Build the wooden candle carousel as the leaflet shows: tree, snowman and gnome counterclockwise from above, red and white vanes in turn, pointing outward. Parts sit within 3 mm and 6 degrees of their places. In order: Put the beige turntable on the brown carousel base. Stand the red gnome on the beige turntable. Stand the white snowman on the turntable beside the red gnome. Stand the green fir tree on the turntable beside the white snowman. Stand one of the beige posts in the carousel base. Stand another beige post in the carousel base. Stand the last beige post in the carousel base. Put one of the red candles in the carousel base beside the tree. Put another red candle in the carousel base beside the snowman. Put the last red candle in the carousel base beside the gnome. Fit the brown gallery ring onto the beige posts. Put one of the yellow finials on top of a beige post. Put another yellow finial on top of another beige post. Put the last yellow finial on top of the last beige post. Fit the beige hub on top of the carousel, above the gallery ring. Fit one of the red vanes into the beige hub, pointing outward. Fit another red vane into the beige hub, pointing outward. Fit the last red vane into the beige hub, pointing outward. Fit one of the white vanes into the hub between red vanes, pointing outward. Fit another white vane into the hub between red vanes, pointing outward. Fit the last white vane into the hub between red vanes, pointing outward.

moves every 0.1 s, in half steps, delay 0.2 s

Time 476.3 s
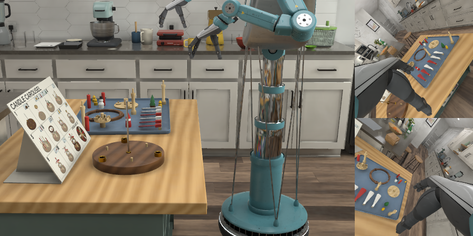C517 R495556795500600500404500527096t515488623i524605624m506606625e555515852 L530579710500600500596500473096t515512623i521394624m504394625e619546679

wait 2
Ri501500500
Ri502500500m501500500
Rm502500500
Rm502500500
hold
Ri501500500
hold
Ri500498501
R500486500t500505501i500491501m500494500 L498486499
R500464500t500511501i500486501m500488500 L498478499
R500462500t500512501i500488500m500488500
R500480500t500513500i500490500m500488500 L500496500
Rt500512500i500489500m500488500
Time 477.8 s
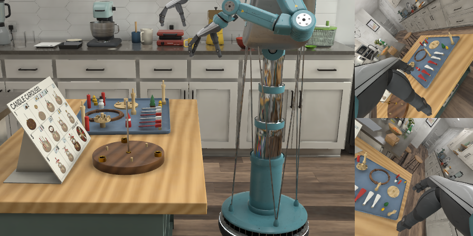C517 R495551795500600500404500527084t515496624i524593626m506598625e554512852 L530576710500600500596500473096t515512623i521394624m504394625e618545678

Rt500512500i500489500m500488500
R500500500t500512500i500489500m500488500
Rt500511500i500495500m500489500
Rt500503500i500495500m500495500
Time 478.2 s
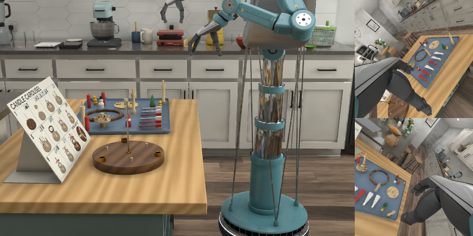C517 R495550795500600500404500527059t515509624i524582626m506584625e554512852 L530576710500600500596500473096t515512623i521394624m504394625e618545678

Rt500502500m500496500
Rt500499500i500499500m500499500
Rt500508499i500496499m500495499 L499500502
R504504518t500503500i500499500m500499500 L486496508501504503500
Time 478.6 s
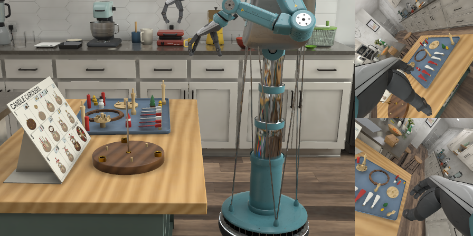C517 R495550795500600500404500527042t515517625i524574626m506574625e554512852 L530576710500600500596500473096t515512623i521394624m504394625e618545678

R507508541t500509499i500495499m500496499 L469492519502508505500
R511514566t500499500i500501500m500502500 L448486531502516508500
R516520587 L433480543505522512500
R519524605e540510591 L421478547507528516500
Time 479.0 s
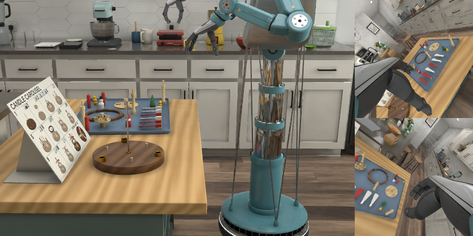C517 R496551800500600500404500527032t515524624i524571625m506571625e555513856 L525575713497600501595503469096t515512623i521394624m504394625e614546677

R522526616e551506597 L416476552511534518500
R525526619e561506596 L421476547511532518500
R524526621e568506591 L426478541510528515500
R524526621e572502584 L438482537509522512500
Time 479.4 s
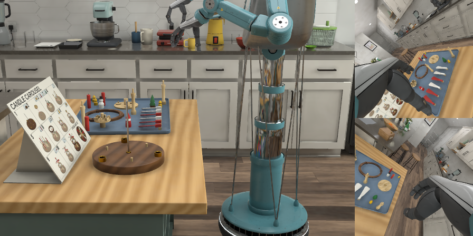C517 R500557826500600500404500527037t515521624i524573625m506574625e567516880 L506569724486599509583516447096t515512623i521394624m504394625e592548674

R522526620e576496577 L448486531507516508500
R524528621 L462488522505510507500
R524526621 L473492515504508505500
R524528621 L485496510
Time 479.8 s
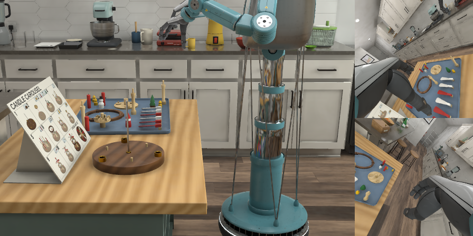C517 R505562852500600500404500527037t515521624i524573625m506574625e582516897 L494566731481597516575525438096t515512623i521394624m504394625e580547675

R524526621 L494498503
R523526618
R523526614e559478531
R521524606
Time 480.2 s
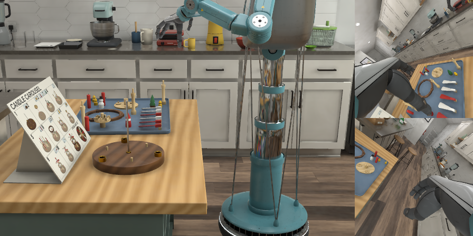C517 R509567875500600500404500527037t515521624i524573625m506574625e595514904 L492566732481597517573526437096t515512623i521394624m504394625e578547676

R518520595
R516518578
R512514564
R509510549
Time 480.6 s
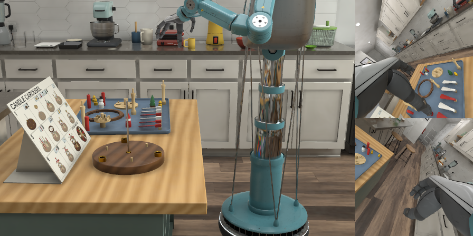C517 R513572897500600500404500527037t515521624i524573625m506574625e605511910 L492566732481597517573526437096t515512623i521394624m504394625e578547676

R507508536
R504504518
hold
hold
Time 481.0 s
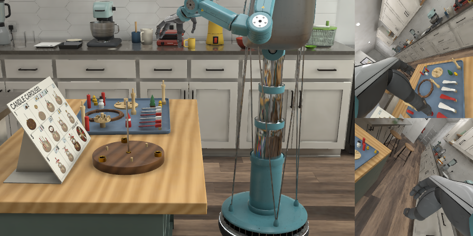C517 R515574906500600500404500527037t515521624i524573625m506574625e609510911 L492566732481597517573526437096t515512623i521394624m504394625e578547676

R500500500
B501503503
B502511508
B504520515
B506528522
L497502494500500500500 B508536528
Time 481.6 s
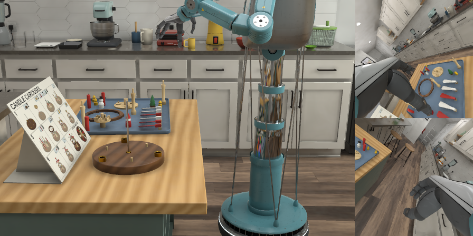C517 R512575903500600500403500525037t515521624i524573625m506574625e604510907 L492565728480597517574526438096t515512623i521394624m504394625e578547671

B509543533
B509550538
B510555542
B511559545
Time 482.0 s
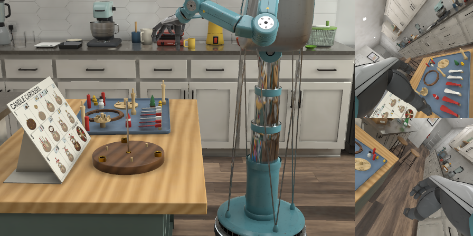C517 R493575877500600500401500516037t515521624i524573625m506574625e582510888 L489565701479597515580526445096t515512623i521394624m504394625e581547650

B512563548
B512565550
B511566551
B511566551
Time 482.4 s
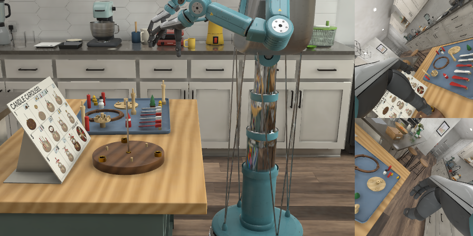C517 R471574839500600500400500504037t515521624i524573625m506574625e562510864 L490565663477597512586526456096t515512623i521394624m504394625e587547628

B512565550
B512562548
B511558545
B510553541
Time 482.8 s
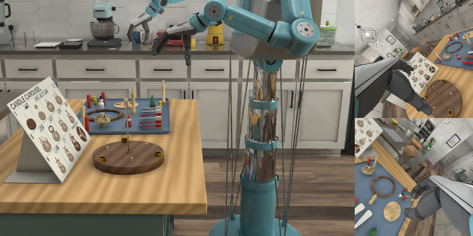C517 R450574781500600500401500486037t515521624i524573625m506574625e532510818 L499566612475597508592526472096t515512623i521394624m504394625e602547592

B509548537
B508542532
B507534526
B505526520
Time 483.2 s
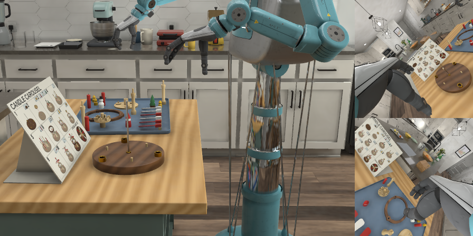C517 R441574739500600500404500474037t515521624i524573625m506574625e518510788 L511566577475597505595526484096t515512623i521394624m504394625e615547571

B504518514
B502509508
hold
hold
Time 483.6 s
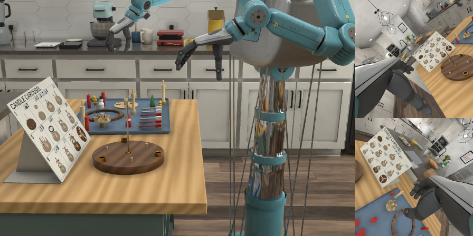C517 R439574720500600500405500469037t515521624i524573625m506574625e514510777 L517566563474597504596526489096t515512623i521394624m504394625e620547564

hold
hold
hold
hold
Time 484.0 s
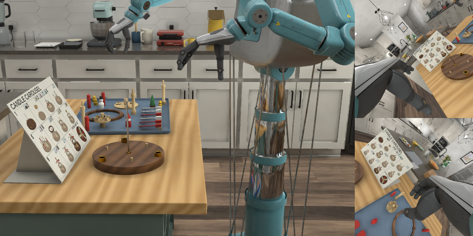C517 R439574720500600500405500468037t515521624i524573625m506574625e514510776 L518565563474597503596526489096t515512623i521394624m504394625e621547564

hold
hold
hold
hold
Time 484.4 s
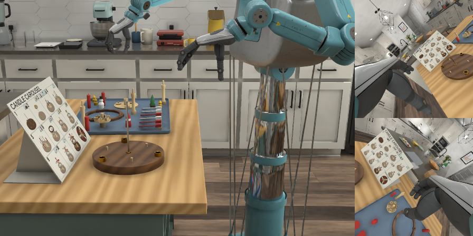C517 R439574719500600500405500468037t515521624i524573625m506574625e514510776 L518566562474597503596526489096t515512623i521394624m504394625e621547564

R500498500e501504503 Le497506496
Re499510502 L500498500
Re501512503 Le495512493
Re500512504 Le495514493
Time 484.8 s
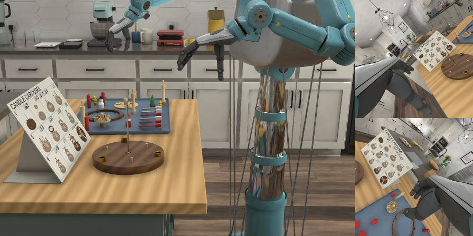C517 R439574719500600500405500468037t515521624i524573625m506574625e514510776 L518566562474597503596526489096t515512623i521394624m504394625e621548564

Re500514504 Le494518490
Re500518504 Le492520489
Re500520504 Le492520486
Re500522504 Le490522485
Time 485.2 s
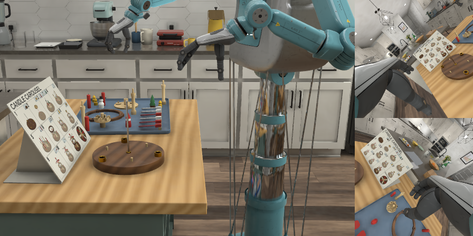C517 R439574720500600500405500468037t515521624i524573625m506574625e514513777 L518565562474597503596526489096t515512623i521394624m504394625e620551562

R500498500e500524504 Le488524484
Re500524504 L500498500e486526483
Re500526504 Le487526482
Re498528503 Le486526481
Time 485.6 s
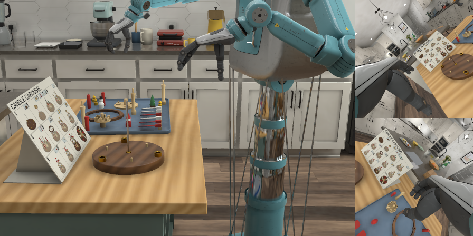C517 R439574719500600500405500468037t515521624i524573625m506574625e514519778 L518565562474597503596526489096t515512623i521394624m504394625e617557558

Re498530503 Le484526480
Re498532503 Le483526481
Re496530503 Le483524481
Re496530503 Le483522481
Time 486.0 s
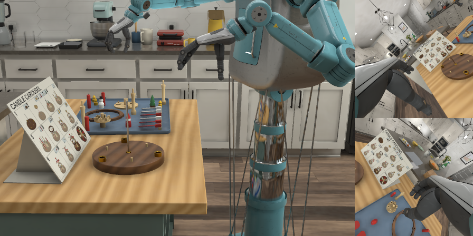C517 R439574719500600500405500468037t515521624i524573625m506574625e514525779 L518565562474597503596526489096t515512623i521394624m504394625e614563554

Re496530503 Le483522481
Re495530502 Le483520481
Re496530500 Le483520481
Re496532500 Le483518481
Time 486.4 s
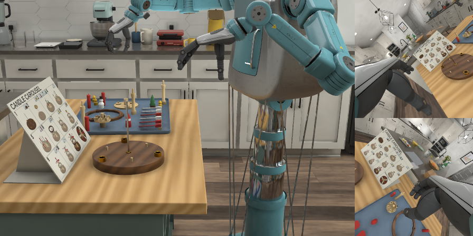C517 R439574719500600500405500468037t515521624i524573625m506574625e513530779 L518565562474597503596526489096t515512623i521394624m504394625e611566551

R500500500e494530499 Le483518481
Re494530499 Le483516481
Re494530499 Le483516481
Re492532498 Le483514481
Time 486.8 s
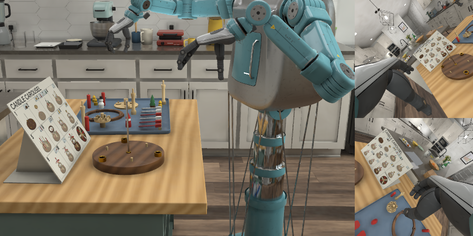C517 R439574719500600500405500468037t515521624i524573625m506574625e512537779 L518565562474597503596526489096t515512623i521394624m504394625e608570547

Re492530498 L500502500e484514484
R500502500e492524498 Le487512486
R500502500e494520499 Le490508490
Re495516497 Le491506491
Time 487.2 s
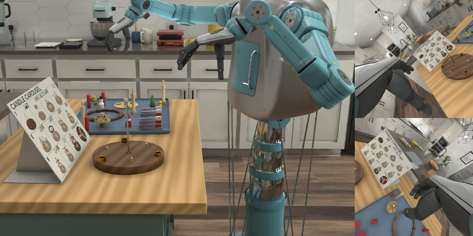C517 R439574719500600500405500468037t515521624i524573625m506574625e510545779 L518565562474597503596526489096t515512623i521394624m504394625e604574542

hold
Re497510498 Le496506495
R500502500 L500502500
hold
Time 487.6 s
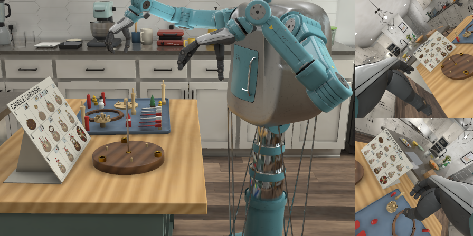C517 R439574719500600500405500468037t515521624i524573625m506574625e509547779 L518565562474597503596526489096t515512623i521394624m504394625e602575541

hold
hold
hold
hold
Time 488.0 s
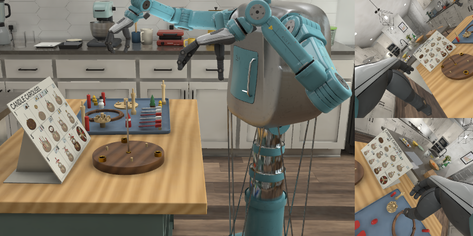C517 R439574719500600500405500468037t515521624i524573625m506574625e509548779 L518565562474597503596526489096t515512623i521394624m504394625e602575541

R500500500
Re498506499 L500500500e497502496
Le494502494
hold
Re495512497 L500498500e492502493
R500498500e493516496 Le491504491
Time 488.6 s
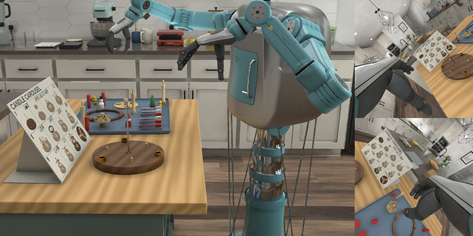C517 R439574719500600500405500468037t515521624i524573625m506574625e509549778 L518566562475597503596526489096t515512623i521394624m504394625e601576540

Re491520495 Le490506490
Re491520495 Le490504490
Re491524495 Le488506489
R500498500e490524494 L500498500e486506488
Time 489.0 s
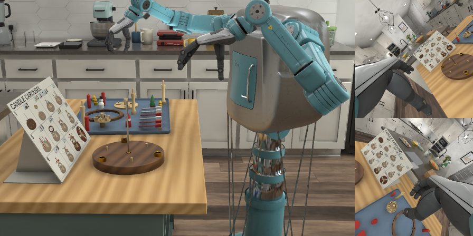C517 R439574719500600500405500468037t515521624i524573625m506574625e508552778 L518565562474597503596526489096t515512623i521394624m504394625e600576538

R500498500e488526493 Le486506488
Re486528492 Le486506488
Re484530491 Le486508488
Re484530491 Le484508488
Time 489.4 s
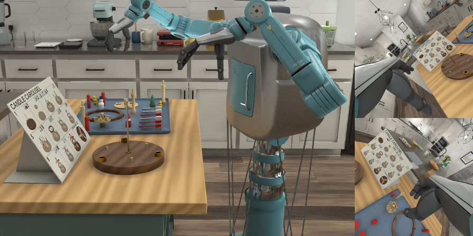C517 R439574719500600500405500468037t515521624i524573625m506574625e505557777 L518565562475597503596526489096t515512623i521394624m504394625e597577536

Re483530490 Le481510489
Re481530489 Le478512490
Re479532488 Le473516492
Re479532488 Le470518492
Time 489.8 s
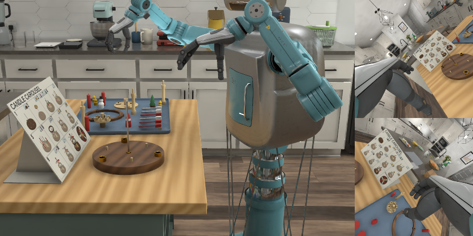C517 R439574719500600500405500468037t515521624i524573625m506574625e502563775 L518565562474597503596526489096t515512623i521394624m504394625e594579533

Re478530486 Le464518494
Re478528486 Le462520495
Re478528486 Le461518496
Re480526487 Le463518497
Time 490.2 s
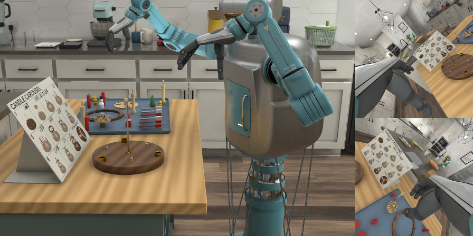C517 R439574719500600500405500468037t515521624i524573625m506574625e497570772 L518565562474597503596526489096t515512623i521394624m504394625e587583532

Re482522488 Le467514498
Re482520488 Le467514498
R500502500e480522487 L500502500e462514499
Re479522484 Le459514500
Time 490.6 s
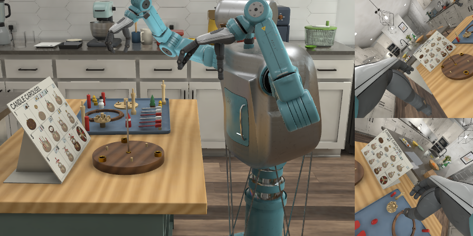C517 R439574719500600500405500468037t515521624i524573625m506574625e492577769 L518565562474597503596526489096t515512623i521394624m504394625e578587531

Re479522484 Le461512501
Re479520484 Le465510501
Re485516487 Le469508501
R500502500 L500502500
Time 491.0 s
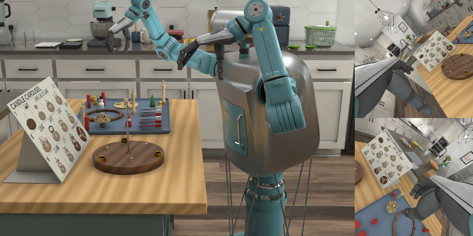C517 R439574719500600500405500468037t515521624i524573625m506574625e488581765 L518565562474597503596526489096t515512623i521394624m504394625e569589531

Re491508492 L500502500e486504501
Le486506501
hold
R498502499
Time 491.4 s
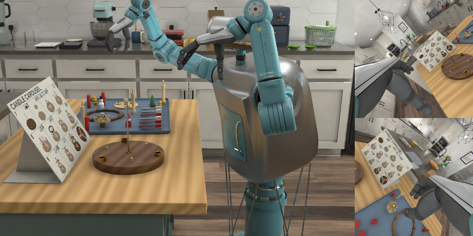C517 R439574720500600500405500468037t515521624i524573625m506574625e487582764 L518565562474597503596526489096t515512623i521394624m504394625e567590531

hold
hold
hold
hold
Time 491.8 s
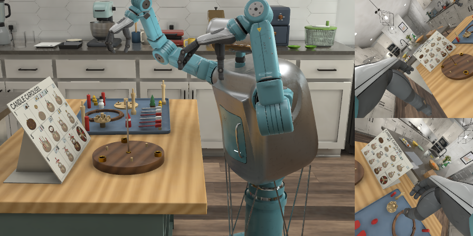C517 R439574719500600500405500468037t515521624i524573625m506574625e486583764 L518565562474597503596526489096t515512623i521394624m504394625e565590531

hold
R499502522498502499500
R497508546498506499500e526504531 L497500501e508498498
R497528571494512499500e548514554 Le508498498
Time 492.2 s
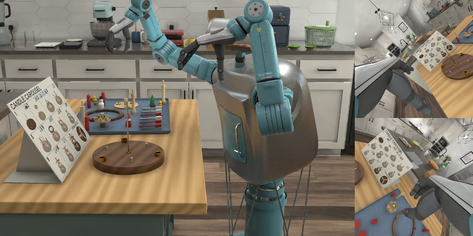C517 R439574721500600500405500469037t515521624i524573625m506574625e487584764 L518565562474597503596526489096t515512623i521394624m504394625e565590531

R497548588488518498500e561528566
R496566601483524497500
R497576608481530496500
R497580611480534498500
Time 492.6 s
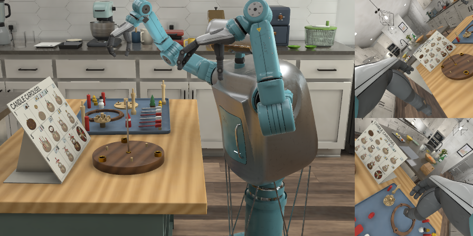C517 R438582736501600493402500478038t515521624i524573625m506574625e495587774 L518565562474597503596526489096t515512623i521394624m504394625e566590531

R497578611479536500500 L500502500
R497578611477538501500
R498580609477538501500
R500582610477538503500
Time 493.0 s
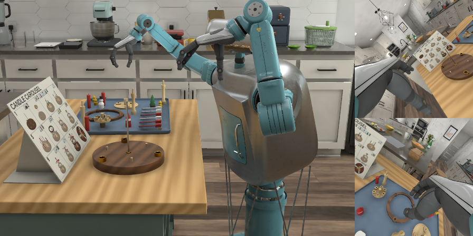C517 R437601761498597476400500507038t515521624i524573625m506574625e518596789 L518565562474597503596526489096t515512623i521394624m504394625e566590531

R500582610478538506500
R499580607480536507500
R500578603484532507500
R500572594487528507500
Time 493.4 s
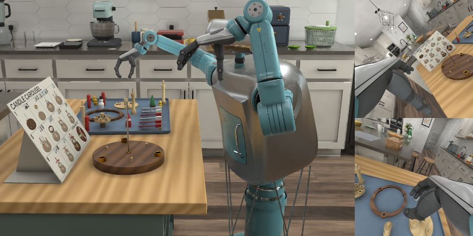C517 R436616782489592463405501531038t515521624i524573625m506574625e531597793 L518565562474597503596526489096t515512623i521394624m504394625e566590531

R500566582489522508500e512514502
R501560564493516505500
R500552546495510504500
R501542523499506502500
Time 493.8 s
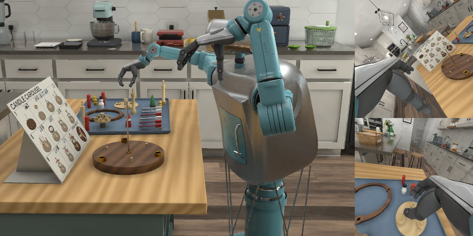C517 R435632802476587457413500549038t515521624i524573625m506574625e538600793 L518565562474597503596526489096t515512623i521394624m504394625e566590531

R499532506
R500520500500500500500
hold
hold
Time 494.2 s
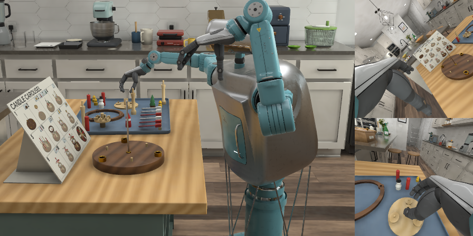C517 R435639805475587457414500551038t515521624i524573625m506574625e538601793 L518565562474597503596526489096t515512623i521394624m504394625e566590531

hold
R497516498
R492534498
R494544499
